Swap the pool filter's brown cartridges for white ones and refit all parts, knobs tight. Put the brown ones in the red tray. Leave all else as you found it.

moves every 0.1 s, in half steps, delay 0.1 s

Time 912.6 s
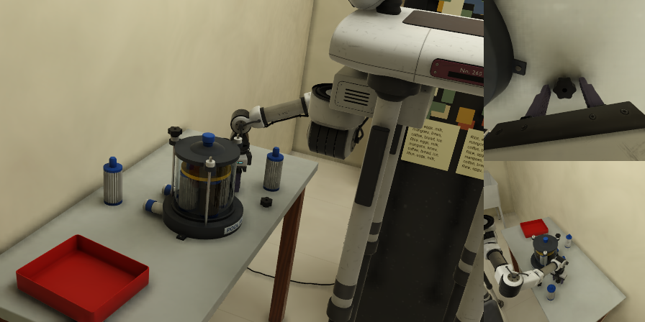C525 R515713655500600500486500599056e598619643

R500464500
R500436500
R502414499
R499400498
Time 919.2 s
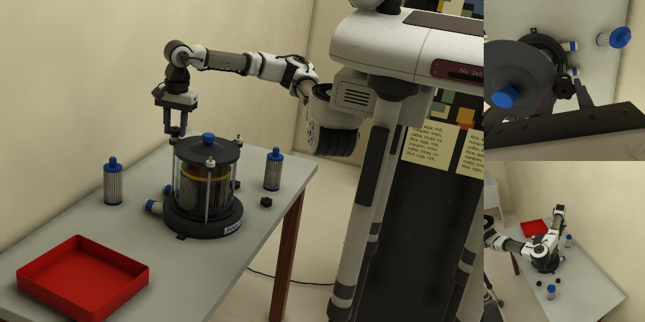C525 R468653617501600499400501509037e551608646

R500500500501378502500
R500500500501378502500
R500500500501380502500
R500500500501380502500
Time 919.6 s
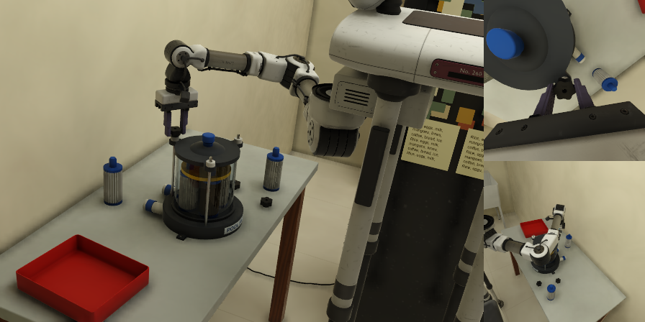C525 R468653617501600499430500429037e552609646

R500500500501386502500
R500500500501426502500
hold
R500500500501494502500
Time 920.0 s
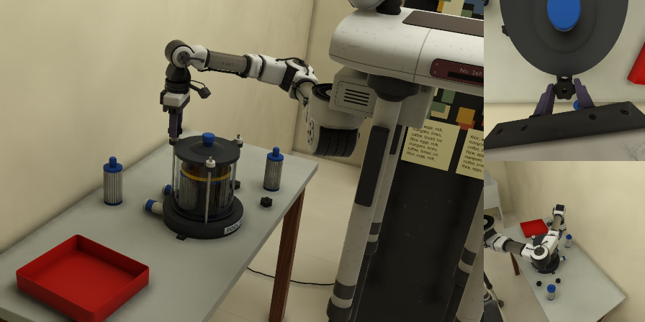C525 R468653617500600499486499401037e551611647

hold
hold
R500500500501502502510
hold
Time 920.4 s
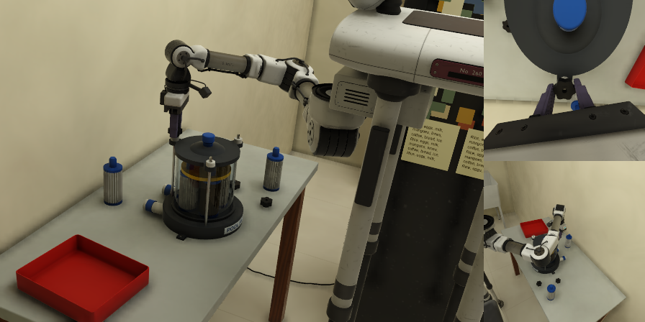C525 R468653617500600499487499401037e551611647

hold
hold
hold
hold
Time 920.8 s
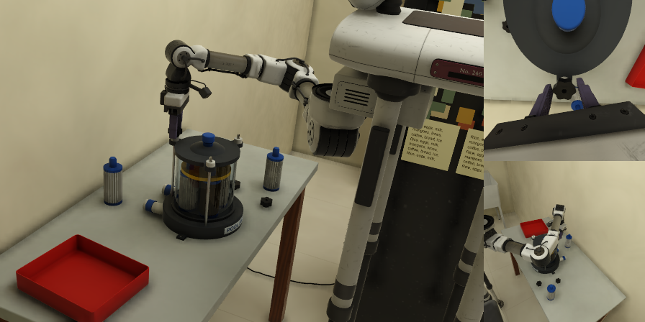C525 R468653617500600499487499401047e552611647

R500500500500508500500
R500500500500548500500
R500500500500592500500
R500500500498614501500
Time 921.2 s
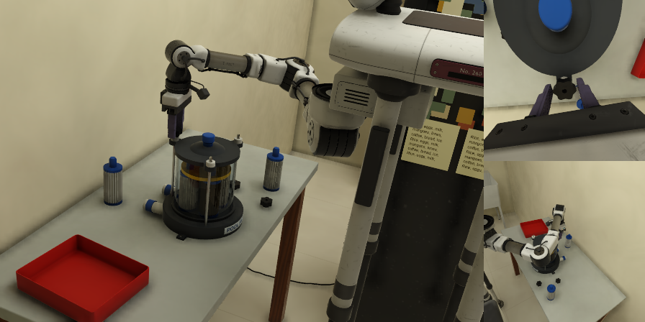C525 R468653617500600500455500411047e552610646

R500500500498620501500
R500500500498620501500
R498500501498620501500
R498500501498620501500
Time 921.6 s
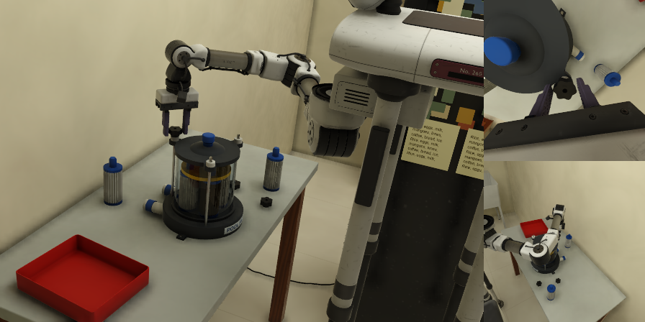C525 R468653617500600499403500476047e553606646

R500500500500620500500
R500500500500620500500
R500500500498620501500
R500500500498620501500
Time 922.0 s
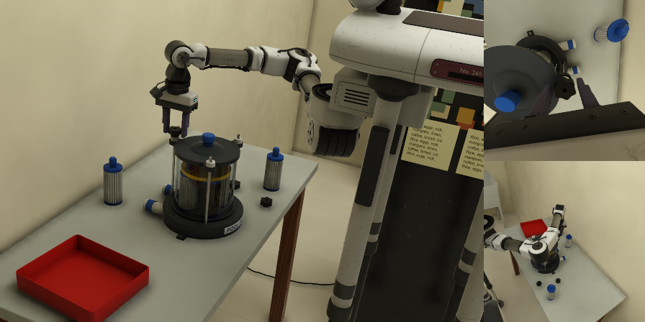C525 R468653618500600500419500558047e553601646

R500500500498620501500
R500500500500620500500
R500500500498620501500e502482496
R500498500500620503500
